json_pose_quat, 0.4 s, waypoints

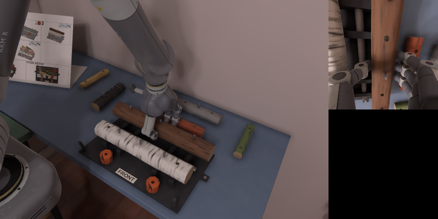R 505 -138 62, 14 -1 -99, 99 -1 14, 50, tips 0 -38 175, 30 35 178, 0 35 178, -30 35 178. Base. Camera -12 -451 640, 67 39 -64, 53 -85 3
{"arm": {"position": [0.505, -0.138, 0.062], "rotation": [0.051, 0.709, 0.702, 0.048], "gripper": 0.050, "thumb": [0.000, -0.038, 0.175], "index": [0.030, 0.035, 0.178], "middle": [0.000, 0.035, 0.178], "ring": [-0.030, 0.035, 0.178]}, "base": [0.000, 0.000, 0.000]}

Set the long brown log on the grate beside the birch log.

{"arm": {"position": [0.504, -0.138, 0.062], "gripper": 0.053, "thumb": [0.000, -0.041, 0.175], "index": [0.030, 0.038, 0.178], "middle": [0.000, 0.038, 0.178], "ring": [-0.030, 0.038, 0.178]}}
